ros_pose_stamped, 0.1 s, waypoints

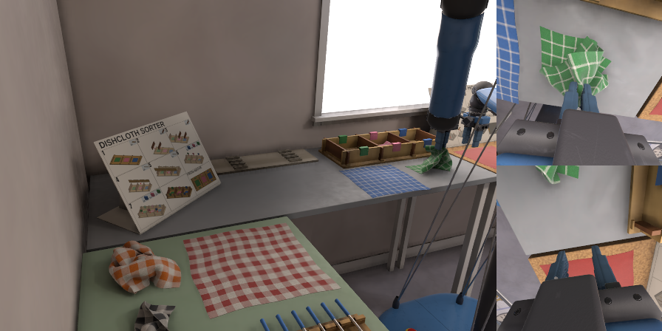R 383 -298 96, 0 1 -100, 100 0 0, 40. L 368 -118 106, 0 0 -100, 0 -100 0, 10. Base. Camera -765 1124 629, 87 -32 -38, -34 -94 0
right_pose: {position: {x: 0.3829, y: -0.2979, z: 0.0962}, orientation: {x: -0.707, y: -0.708, z: -0.003, w: 0.001}}
right_gripper: {position: 0.0402}
left_pose: {position: {x: 0.3681, y: -0.1182, z: 0.1057}, orientation: {x: 1.000, y: 0.000, z: 0.002, w: 0.000}}
left_gripper: {position: 0.0096}
base: {forward: 0.0000, left: 0.0000, turn_left: 0.000}

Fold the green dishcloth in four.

right_pose: {position: {x: 0.3818, y: -0.2971, z: 0.0958}, orientation: {x: -0.707, y: -0.707, z: -0.005, w: 0.000}}
right_gripper: {position: 0.0392}
left_pose: {position: {x: 0.3489, y: -0.1102, z: 0.1034}, orientation: {x: 1.000, y: -0.005, z: -0.001, w: 0.001}}
left_gripper: {position: 0.0005}
base: {forward: 0.0000, left: 0.0005, turn_left: 0.000}
